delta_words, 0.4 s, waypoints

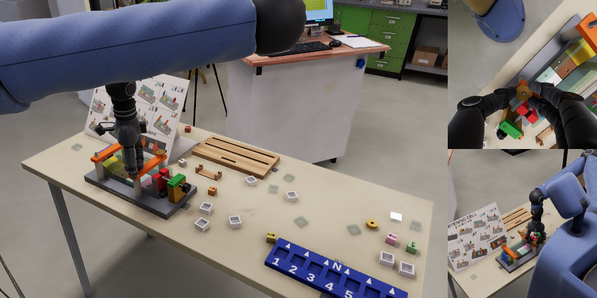R -257 594 831, 0 100 3, -16 -2 99, 18, tips 0 -21 176, 15 19 177, -15 20 178. Base. Camera 727, 1 53 85, 100 -2 0

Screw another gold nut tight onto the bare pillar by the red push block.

R left 2 up 1 cw 18 close 14t500522490i500483493m500481493 B500500500
